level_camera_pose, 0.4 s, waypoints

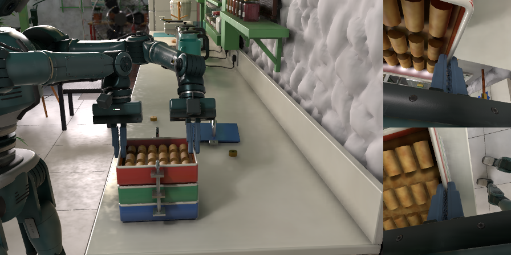R -170 393 915, 2 98 -18, -100 1 -8, 4. L 5 390 929, 4 86 -52, 100 0 8, 4. Base. Camera 534, 0 34 94, 100 0 0
R457598479502598482400501492004 L501597482504586448600500508004 B500500500

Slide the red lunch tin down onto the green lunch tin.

R457599479502598482400501493000 L501598483504586449600500508000
